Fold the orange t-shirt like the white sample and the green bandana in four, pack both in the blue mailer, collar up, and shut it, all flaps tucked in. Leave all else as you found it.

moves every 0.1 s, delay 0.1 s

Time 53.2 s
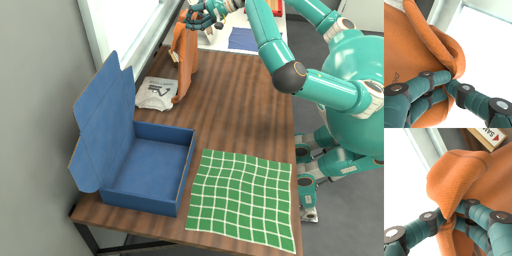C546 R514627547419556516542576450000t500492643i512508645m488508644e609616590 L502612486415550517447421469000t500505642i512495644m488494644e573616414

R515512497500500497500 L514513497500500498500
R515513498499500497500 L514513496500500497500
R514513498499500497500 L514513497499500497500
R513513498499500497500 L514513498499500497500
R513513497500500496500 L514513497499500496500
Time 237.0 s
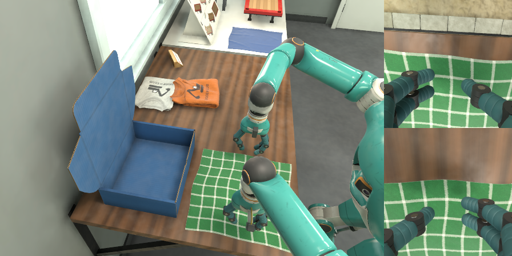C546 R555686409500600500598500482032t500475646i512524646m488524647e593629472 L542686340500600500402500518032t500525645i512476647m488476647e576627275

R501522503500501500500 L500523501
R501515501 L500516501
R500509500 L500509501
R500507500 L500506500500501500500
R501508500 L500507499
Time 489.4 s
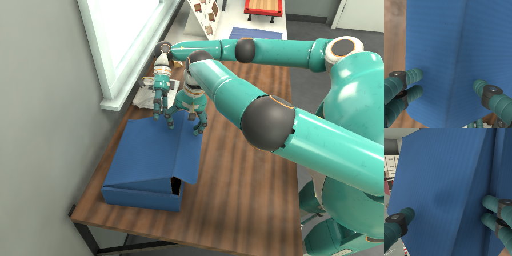C546 R476668428492564424505576564082t500450646i512549647m488549647e554635482 L499656404482598501402482502061t500540645i512462646m488461647e537583336

L504500514500500502500t500501500
L504500512500500502500
Ri500503500 L503500508
L502501505
L500501503
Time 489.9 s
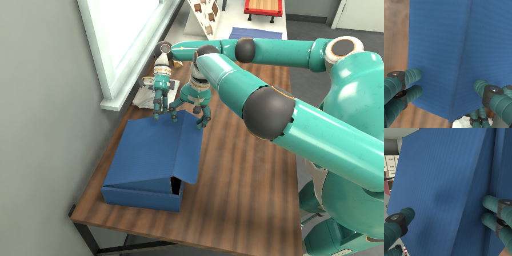C546 R476668428492564424505576564082t500450646i512549647m488549646e554635482 L501656410478598500402478502063t500541645i512460646m488461647e539583342

hold
Ri500502500m500505500
hold
Lt500501500i500499500m500499500
L501500499500500501500
L502500499500500502500t500503500i500497500m500497500
Rm500506500 L504501499500500504500
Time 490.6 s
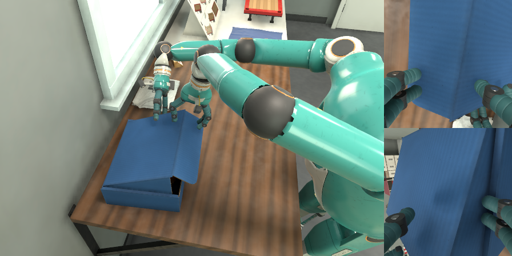C546 R476668428492565424505576564081t500450646i512549647m488549646e554635482 L501656410477597500403477502064t500541645i512460646m488460647e539583342

L505501499500501506500t500504500i500496500m500496500
L507502499500501507500m500496500
L508503499500500508500t500504500i500496500m500496500e506487501
L508504499500500508500t500504500i500496500m500496500
Ri500503500 L507503499501501508500t500504500i500496500
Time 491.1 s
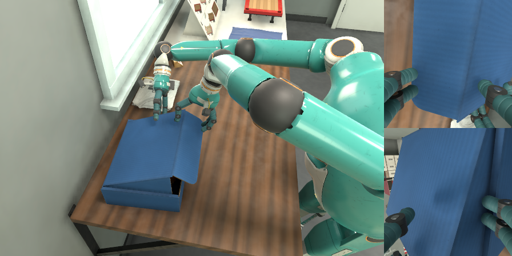C546 R476668428492565424505576564081t500450646i512549647m488549646e554635482 L505657410465594501406465502074t500546645i512455646m488455647e541578342

L506503499501501509500t500504500i500496500m500496500
L506504498500500509500t500503500i500496500m500496500
L507505500500500509500t500505500i500495500m500495500
L506507499500500509500t500503500i500497500m500497500
L505507500500500509500t500505500i500495500m500495500
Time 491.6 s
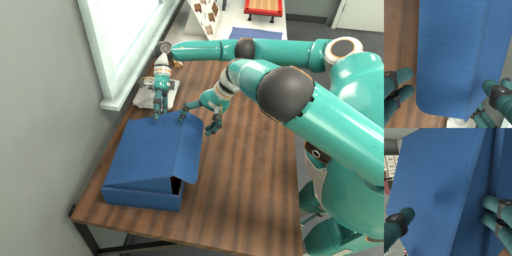C546 R476668428492564424505576564081t500450646i512549647m488549647e554635483 L508659409450587502413450503086t500552646i512449647m488449647e544573343

L504508500501500509500t500502500i500498500m500497500
L502509500501500509500t500505500i500495500m500495500
L500511500500500510500t500503500i500497500m500497500
Rm500507500 L498511500500500510500t500505500i500495500m500495500
L495511501500500509500e503504515
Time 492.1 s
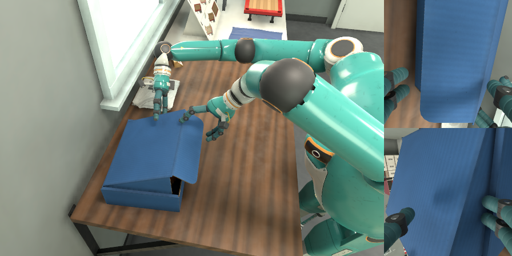C546 R476668428492565424505576564081t500450646i512549647m488549647e554635483 L509663410435576502424435502096t500557646i512444647m488444647e546573349

L491508501500500506500
L488504501500500503500
Ri500503500 L490499501
L493494501
L495489500
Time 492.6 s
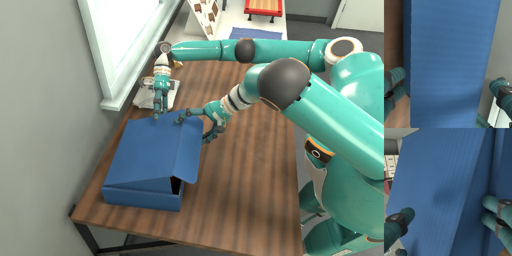C546 R476668428492564424505576564082t500450646i512549647m488549647e554635483 L504665410430571502429430502102t500560646i512441647m488441647e546575353

L497487500
L498486500
L499487500
L499490500
L499492500
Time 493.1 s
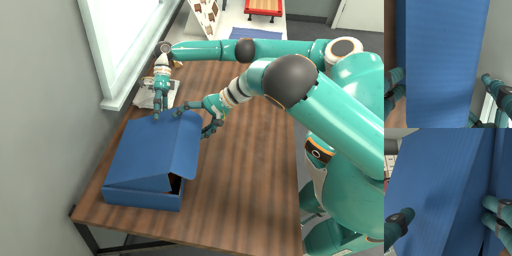C546 R476668428492564424505576564082t500450646i512549647m488549647e554635482 L503658410430571502429430502102t500560646i512441647m488441647e547572350

L499494500
L499496500
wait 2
L500500500
hold
Lm500501500
L502501500
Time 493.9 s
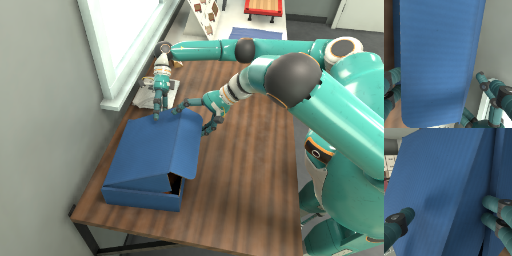C546 R476668428492564424505576564082t500450646i512549647m488549647e554635482 L503656410430571502429430502102t500560646i512441647m488441647e547570349

L504501500t500498500i500502500m500502500
L508501500t500494500i500503500m500502500
L510501500500500499500t500497500m500503500e504495502
L509501500500500498500t500493501i500506501m500506501
L508500501500500498500t500484501i500513501m500514501
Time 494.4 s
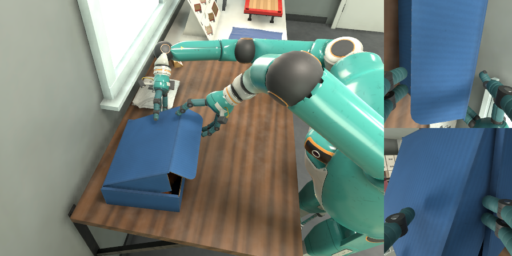C546 R476668428492565424505576564082t500450646i512549647m488549647e554635482 L506656410430571502429430502096t500556646i512444647m488443647e548569350

L507498502500500498500t500498500i500503500m500503500
L506496502500500497500t500502499i500502499m500502499
L504495503500500497500t500505499
L503494504500500497500t500500499i500503499m500503499
L501494504t500498500i500501500m500501500
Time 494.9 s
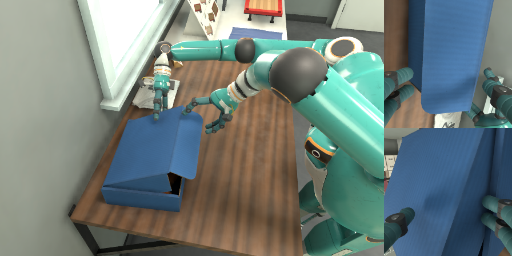C546 R476668428492564424505576564082t500450646i512549647m488549647e554635482 L510655411433574502426433502085t500552646i512450647m488450647e549568349

L499495504500500497500t500490500i500508500m500508500
L497495505500500497500t500497500i500504500m500504500
L496495505500500497500t500494500i500506500m500505500
L495495505499500497500t500484498i500513499m500513499
L494496505500500497500t500499500i500504500m500504500
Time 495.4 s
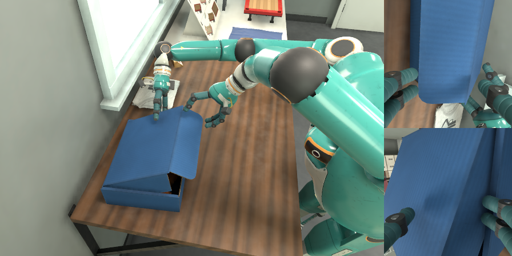C546 R476668428492564424505576564082t500450646i512549647m488549647e554635482 L510652413437578502422437502073t500546646i512456646m488456646e549568349

L493498505500500498500t500499500
L493501505500500498500t500502501i500499501m500499501
L493505505
L492507505500500499500t500498500i500502500m500502500
L493507503500500499500t500495499i500504499m500504499
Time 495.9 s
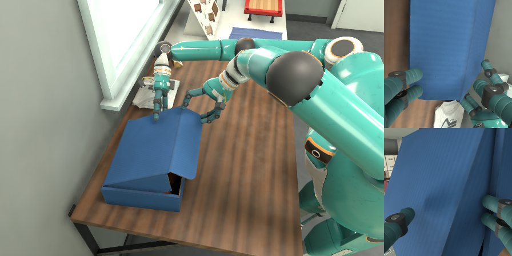C546 R476668428492565424505576564082t500450646i512549647m488549647e554635482 L506652416441580502420441503061t500539646i512462647m488462647e547571350

L495505502t500499500i500501500m500501500
L497504501
L498504501
L497505500
L496506500500500501500
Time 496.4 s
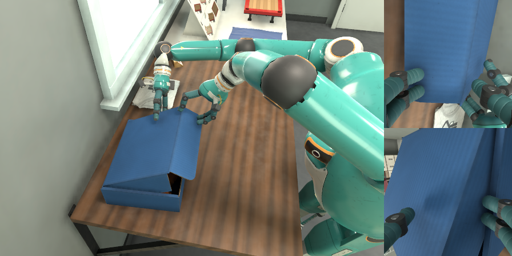C546 R476668428492565424505576564082t500450646i512549647m488549647e554635482 L504654417441581502419441502058t500538646i512463647m488463647e546572351

L496507500
L496507501500500501500
L495506501500500501500
L494506500500500502500
L494506500
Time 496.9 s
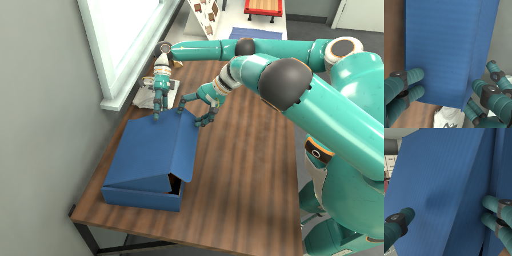C546 R476668428492565424505576564082t500450646i512549647m488549647e554635482 L502657417440580502420440502058t500538646i512463647m488463647e546575352

L494506501
L493505501500500501500
L493505501
L493505501
L493505501m500501500
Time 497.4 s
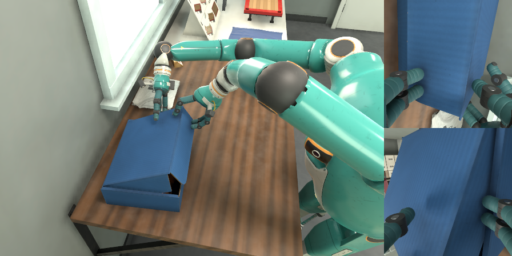C546 R476668428492565424505576564082t500450646i512549647m488549647e554635482 L499660417439579502421439502058t500538646i512463647m488462647e545577353

Ri500502500 L493505501e501502505
Rm500507499 L493505501e501502505
L492504501e499504502
L492505501m500503500
L494503501
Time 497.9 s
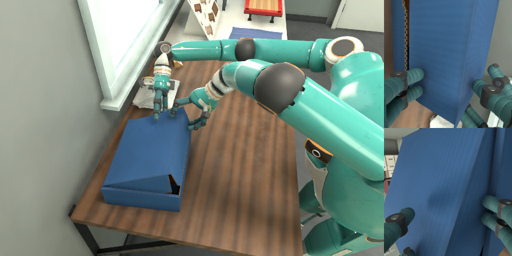C546 R476668428492564424505576564082t500450646i512549647m488549646e554635482 L496662418439579502421439502059t500538646i512463647m488461647e544579354

L495502500m500504500
Rm500507500
hold
L498501500
Lm500505500
hold
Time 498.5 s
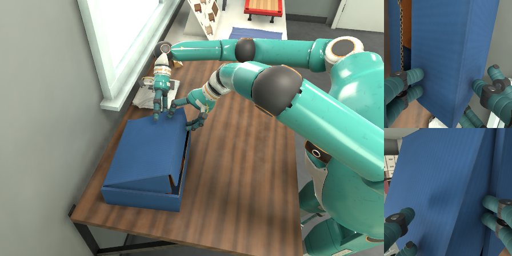C546 R476668428492564424505576564082t500450646i512549647m488549646e554635482 L495663418439579502421439503059t500538646i512463647m488462647e544580354

L498502500
L498503500
L499504500
L499506500
L499507500
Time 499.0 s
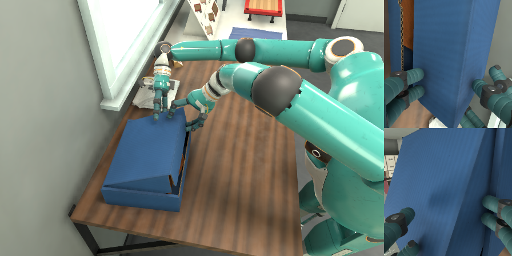C546 R476668428492564424505576564082t500450646i512549647m488549647e554635482 L495663418439579502421439503058t500538646i512463647m488464646e544580354

L499507500
L500506500m500503500
L500506500
Ri500501500 L500507500
L500507500m500502500
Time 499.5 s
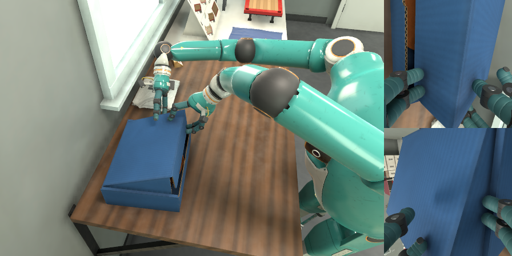C546 R476668428492564424505576564082t500450646i512549647m488549647e554635482 L495666418439579502421439503058t500538646i512463647m488464646e543582355

L500506500
L500506500
L500507500m500502500
L499507500
L499505500
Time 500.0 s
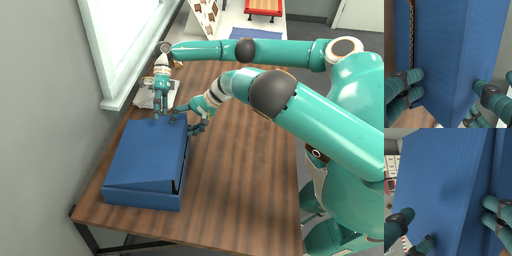C546 R476668428492564424505576564082t500450646i512549647m488549647e554635482 L496669418438579502421438503059t500539646i512463647m488463646e543583355

L499504500
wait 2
Lt500499500
Lt500499499
Rm500506500 Lm500504500
L499501500500500499500
Lt500498500
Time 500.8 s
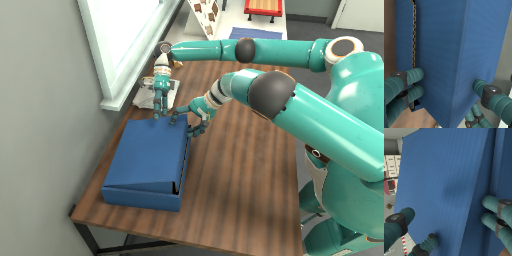C546 R476668428492564424505576564082t500450646i512549647m488549647e554635482 L496671418438579502421438503059t500539645i512463647m488462647e543584356

L499500500500500498500
Rm500507500 L499500500500499496500
L499499500500499495500
L500499500500500494500i500501499
L500499500500500493500t500497500m500505499
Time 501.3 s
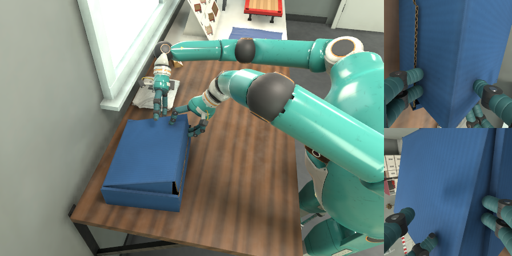C546 R476668428492564424505576564081t500450646i512549647m488549647e554635482 L496670418443582502418443502060t500539645i512463647m488462647e542584354

L500499500500500492500
R501504500 L500500500500500492500i500499501
L500501500500500492500t500497501i500499501m500502500
R501503501 L500501500500500492500m500499501
R501502501 L500500500500500492500m500497501
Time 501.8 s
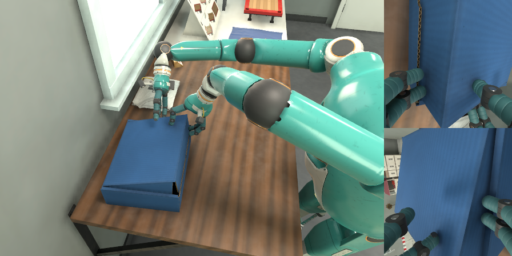C546 R476668428492564424505576564081t500450646i512549647m488549647e554635482 L497670418454589502411454503057t500538645i512463647m488466646e540586352

R501500501 L501501500499500492500
R501498502 L501501500499500492500m500498500
R500497503500501499500 L500501500500500493500
R500495504501502499500t500499499m500505499 L500502500500500494500
R501492508501504500500m500502499 L501504500500500495500t500499499
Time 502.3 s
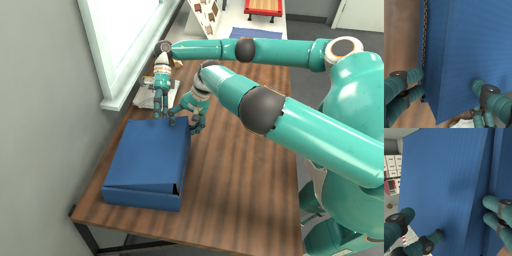C546 R476667429493564424506576564084t500450646i512550647m488553647e554634483 L497669418467594501406467503057t500537646i512463647m488463647e539590351

R501489512502505500500t500498500m500497500 L502506500
R502488516502505500500m500496500 L501507500499500498500
R503487517502504499500t500498500i500501500 L501508500499500497500
R503488517502505499500 L501507500t500499500
R503489516503505499500t500499500i500502500 L501507500500500498500
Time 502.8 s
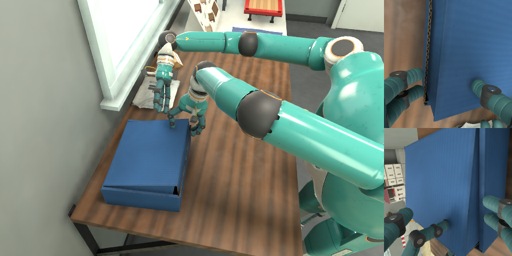C546 R477661436487567427512574566086t500448646i512550647m488552646e558631489 L498672418473596501404473503058t500537645i512463647m488463647e538593351

R506491515503505499500 L501506500
R509491513503505499500t500499500i500502500m500501500 L501505500
R512492512502506499500t500499500 L501505500
R513492512502506499500t500498500i500502500m500502500 L501506500
R514492511503506499500 L501505500t500500501
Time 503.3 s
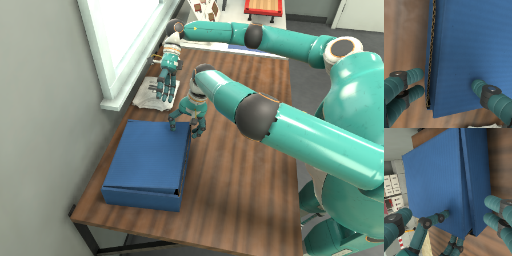C546 R481656443481571432520570568088t500447646i512552647m488552646e564628497 L498675417474597501403474503058t500538645i512463647m488463647e538594351

R515492511503505499500i500502500m500502500 L501505500t500500501
R515493510502505499500t500499500 L501505500t500499500
R513493510502506499500t500499500 L500505500t500500499
R513493509502507499500i500501500 L500504500
R513494508502507499500t500499500i500501500m500501500 L500504500
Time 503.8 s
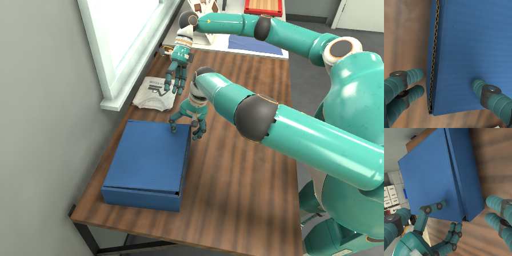C546 R489652449475574438528567569092t500445646i512554647m488554646e573624506 L499677418474597501403474503058t500538646i512463647m488463647e538595352

R513495508502507499500 L500505500
R513494507502507499500t500499500i500501500m500501500 L500505500
R512495506502506498500t500499500i500501500m500501500 L500504500
R511496506502505499500 L500503500t500499501
R509497505502505499500 L500503500
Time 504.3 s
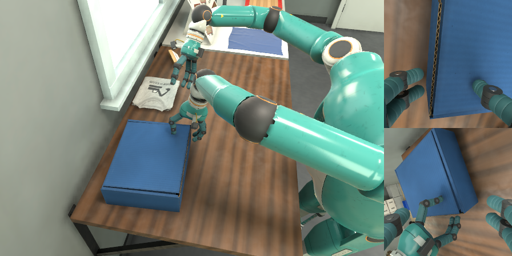C546 R496648453468578446539563567094t500444646i512555647m488555646e583618513 L499679418474597501403474503059t500539645i512463647m488463647e537597352

R507498503501504499500t500499500i500501500m500501500 L500503500
R505499501
R503499501500501500500
R501499501500501500500
hold
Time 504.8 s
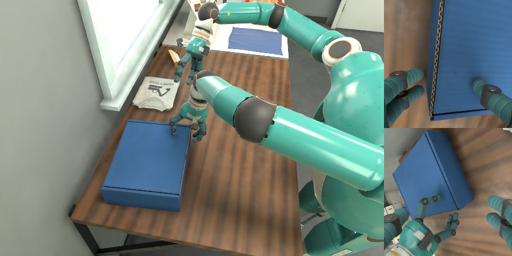C546 R499647455466579448543562566095t500443646i512556647m488556646e586616514 L499680418474597501403474503059t500538646i512463647m488463647e537597352

hold
R500500500 L500502500
L500503500t500498500
L500504500
hold
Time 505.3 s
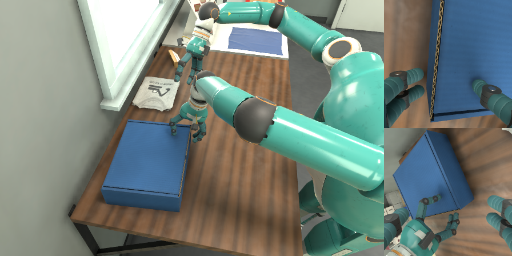C546 R499647455466579449543562565095t500443646i512556647m488556646e586616514 L499680418474597501403474503058t500538646i512463647m488463647e537597352

L500503500
hold
Lt500499499
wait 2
L500498500t500499500
L500495500t500501500i500499500m500499500
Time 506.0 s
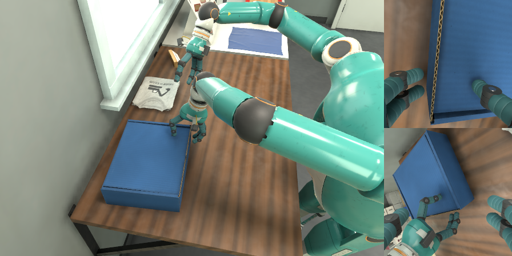C546 R499647455466579449544562565095t500443646i512556647m488556646e586616514 L499681418474597501403474503058t500538645i512463647m488463647e537598352

L500491500
L500489500t500503501i500498500m500497500
L500489499i500498500
L500489499t500504500i500497500m500496500
L501489499i500497500
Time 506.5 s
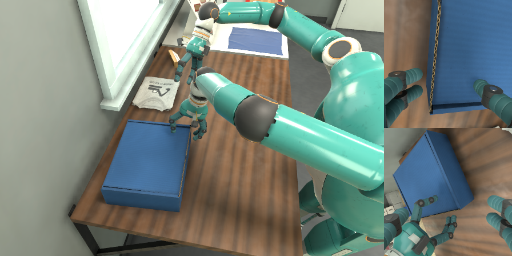C546 R499647455466579449543562565095t500443646i512556647m488556646e586616514 L499675417474597501403474503063t500541646i512461647m488460647e538594351

L502489499t500504500i500496500m500497500
L503490498t500502500
L503490498t500502500i500497500m500497500
L502491498m500498500
L502494498t500501500e502492499
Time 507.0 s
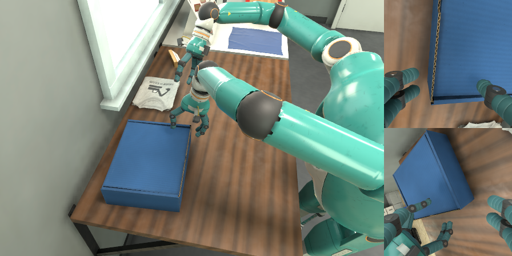C546 R499647455466579449543562565095t500443646i512556647m488556646e586616514 L500670416474597501403474503070t500544646i512457647m488457647e538591350

L501497499
hold
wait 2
R501500500i500501500m500501500 L501499500t500501500i500499500m500499500
R502499500t500498500i500502500m500502500 L501497499t500503500i500497500m500497500
R503499500 L502493498
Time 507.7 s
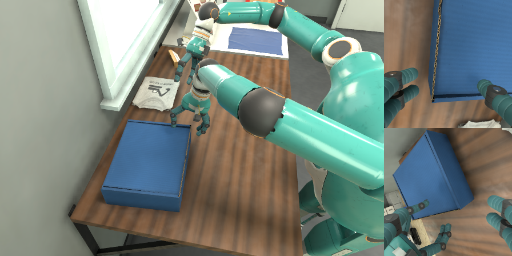C546 R499647455466579449543562565096t500443646i512556647m488556646e586616514 L501669416474597501403474503072t500545646i512456647m488456647e538589349

R504498500t500497500i500503500m500503500 L502491496t500504500i500496500m500496500
R505498500 L503489495t500504500i500496500m500496500
R507498500t500497500i500504500m500504500 L504488494t500504500i500496500m500496500
R508498501t500497500 L504487493t500504500i500496500m500495500
R508497501t500497500i500503500m500503500 L504488492t500503500i500497500
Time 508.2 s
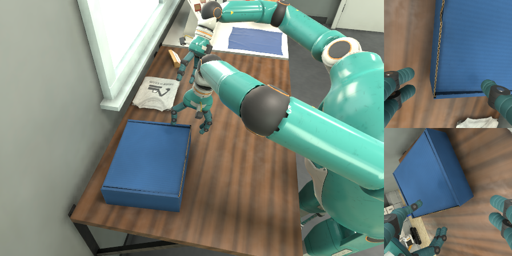C546 R502646455466579449544562565102t500440646i512559647m488559647e588615515 L502664414474597501403474503082t500550646i512451647m488451647e539585346

R508497500t500497500i500503500m500503500 L504489492t500505500i500495500m500495500
R509497500t500497500i500503500m500503500 L504488491t500503500i500497500m500497500
R509498501t500497500i500503500m500503500 L505488491t500506500i500494500m500495500
R510498501t500497500i500503500m500503500 L505489490t500503500i500497500m500497500
R510497501 L505489489t500506500i500494500m500494500
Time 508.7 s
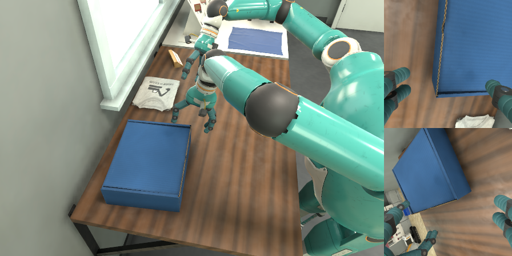C546 R506645455466579449543562566112t500435646i512564647m488564647e593612517 L504657409474597501403474503093t500556646i512446647m488445647e540580341

R510497500t500497500i500503500m500503500 L505489488t500503500i500497500m500497500
R511497500 L506490487t500506500i500494500m500494500
R512498501t500497500i500503500m500503500 L506490486t500503500i500497500m500497500
R513497501 L506489485t500506500i500494500m500494500
R513498501t500497500i500503500m500503500 L506490484t500503499i500497499m500497499
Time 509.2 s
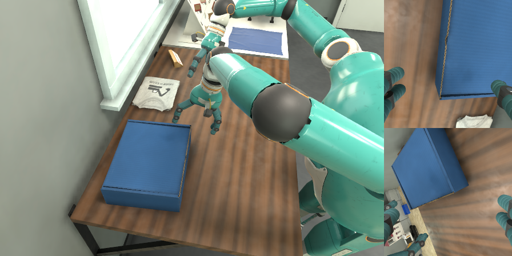C546 R512643456466579449543562566121t500430646i512568647m488568647e598609518 L507652403474597501403474503107t500563646i512439647m488439647e541575333

R514497501 L506491483t500506499i500494499m500494499
R514497501t500498500i500503500m500503500 L507491482t500503500i500497500m500497500
R515497501 L507490481t500506500i500494500m500494500
R516498501t500498500i500502500m500502500 L507490481t500501500i500498500m500498500
R515498501 L507492482t500505500i500495500m500495500
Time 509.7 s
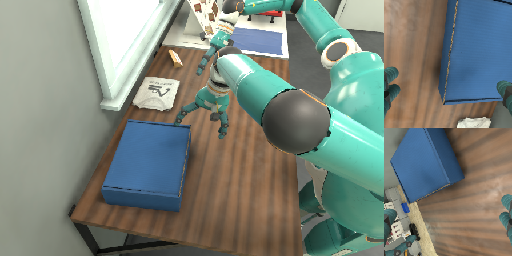C546 R521642456466579449544562566126t500427646i512573647m488573646e608602520 L511646392474597501403474503123t500571645i512431647m488431647e543569321

R513498501m500501500 L506494484t500502500i500497500m500497500
R509499501t500499500 L504495488t500504500i500496500m500496500
R505499500 L502497492
R502499500
L500500499
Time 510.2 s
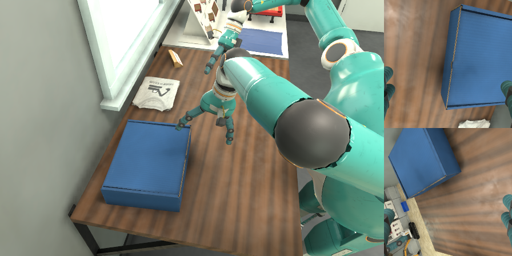C546 R526641456466579449543562566126t500425646i512574647m488574646e613597519 L514643386474597501403474503126t500575645i512426646m488426646e545568315

hold
hold
hold
hold
hold
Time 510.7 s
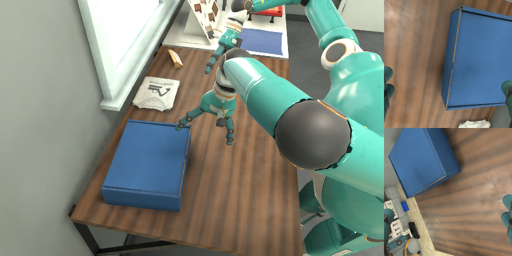C546 R526641456466579449543562566126t500425646i512574647m488574646e613597519 L514643386474597501403474503126t500575645i512426647m488426646e545568315

hold
hold
hold
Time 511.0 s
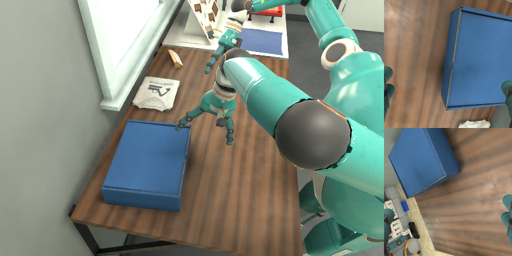C546 R526641456466579449543562566126t500425646i512574647m488574646e613597519 L514643386474597501403474503126t500575645i512426647m488426646e545568315

hold
hold
hold
hold
hold
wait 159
done
